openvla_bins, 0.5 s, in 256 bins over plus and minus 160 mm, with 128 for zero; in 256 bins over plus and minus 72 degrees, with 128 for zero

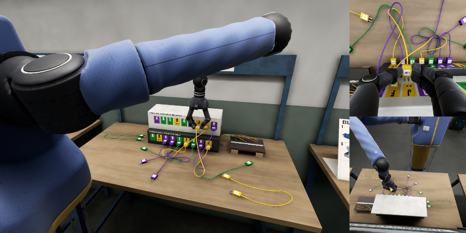R 133 50 1123, 0 91 42, -94 -15 32, 19, tips 0 -23 176, 15 18 178, -15 19 178. Base. Camera 667, -2 -92 -38

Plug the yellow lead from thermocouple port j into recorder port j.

130 133 146 128 125 126 6 128 128 128 128 128 128 128 128 128 128 128 128
